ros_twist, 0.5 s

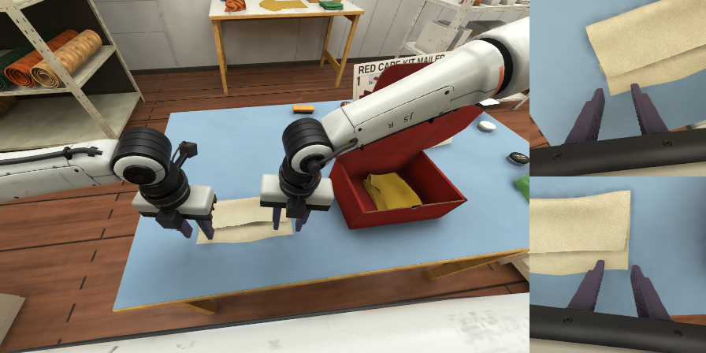R 341 -83 42, 0 1 -100, -17 -99 -1, 42. L 341 131 43, 0 -2 -100, -17 -99 2, 43. Base. Head -6 52. Camera 145 -8 487, 62 -6 -78, -10 -100 0

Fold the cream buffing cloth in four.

right_twist: {linear: {x: -0.003, y: -0.005, z: -0.004}, angular: {x: 0.02, y: 0.00, z: 0.35}}
right_gripper: {position: 0.042}
left_twist: {linear: {x: -0.004, y: 0.002, z: -0.005}, angular: {x: -0.01, y: 0.00, z: 0.34}}
left_gripper: {position: 0.043}
cmd_vel: {linear: {x: 0.000, y: 0.000}, angular: {z: 0.000}}
head: {pan: 0.00, tilt: 0.00}
